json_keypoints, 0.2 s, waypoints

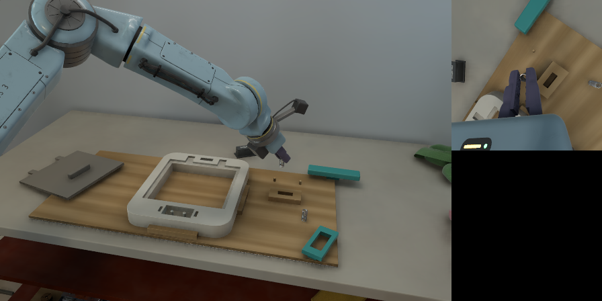R 588 -442 92, 45 -44 -78, -71 -71 0, 9. Base. Camera -192 -471 507, 87 18 -46, 20 -98 1
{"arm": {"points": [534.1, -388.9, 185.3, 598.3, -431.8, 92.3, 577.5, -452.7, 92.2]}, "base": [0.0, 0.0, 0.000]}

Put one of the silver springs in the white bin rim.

{"arm": {"points": [462.3, -328.7, 193.0, 527.0, -369.4, 100.0, 514.3, -384.9, 100.1]}, "base": [0.1, 0.0, 0.000]}
